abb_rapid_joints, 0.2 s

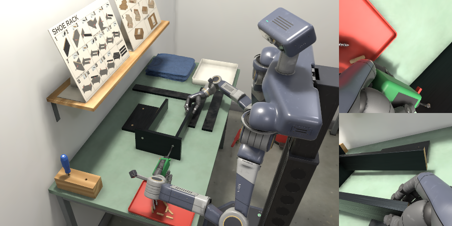R joints 80 22 -45 73 78 -88 -20, 428 -306 56, -4 83 -55, 100 3 -2, 9, tips 18 32 124, 22 56 124, 2 57 124, -13 57 122, -27 57 108. L joints 79 44 -89 86 95 -77 81, 428 169 96, -4 -100 -5, -23 -4 97, 32, tips 29 -24 123, 18 -74 125, 4 -68 124, -12 -67 122, -28 -68 109. Torso joints 607. Base. Camera 137 1001 1093, 24 -75 -62, -95 -31 0
T_ROB_R: MoveAbsJ [80.4,22.1,-44.7,73.3,78.3,-88.0,-20.3], vmax, fine, tool0;
T_ROB_R: g_MoveTo 9.2;
T_ROB_R: Set_thumb [17.7,32.5,124.4];
T_ROB_R: Set_index [21.8,56.5,124.4];
T_ROB_R: Set_middle [2.4,56.8,124.1];
T_ROB_R: Set_ring [-13.1,56.7,121.8];
T_ROB_R: Set_little [-26.9,56.7,108.3];
T_ROB_L: MoveAbsJ [79.4,44.0,-88.8,85.6,94.9,-77.1,80.5], vmax, fine, tool0;
T_ROB_L: g_MoveTo 31.9;
T_ROB_L: Set_thumb [29.3,-23.9,123.2];
T_ROB_L: Set_index [17.6,-73.6,124.9];
T_ROB_L: Set_middle [3.8,-68.1,124.2];
T_ROB_L: Set_ring [-12.5,-66.6,121.8];
T_ROB_L: Set_little [-28.0,-68.2,109.4];
Set_torso [607.1];
Set_base [0.0,0.0,0.0];

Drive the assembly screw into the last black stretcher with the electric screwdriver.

T_ROB_R: MoveAbsJ [80.1,21.3,-45.2,72.7,77.4,-87.4,-19.9], vmax, fine, tool0;
T_ROB_R: g_MoveTo 0.0;
T_ROB_R: Set_thumb [23.2,83.0,92.3];
T_ROB_R: Set_index [19.2,31.6,111.8];
T_ROB_R: Set_middle [4.6,42.6,117.4];
T_ROB_R: Set_ring [-11.7,48.1,118.7];
T_ROB_R: Set_little [-26.6,55.6,108.0];
T_ROB_L: MoveAbsJ [79.4,43.2,-89.5,86.8,93.8,-75.6,79.7], vmax, fine, tool0;
T_ROB_L: g_MoveTo 17.1;
T_ROB_L: Set_thumb [21.3,-70.8,99.2];
T_ROB_L: Set_index [19.9,-43.8,115.2];
T_ROB_L: Set_middle [4.7,-56.8,119.6];
T_ROB_L: Set_little [-27.9,-68.1,109.4];
Set_base [0.0,0.1,0.0];
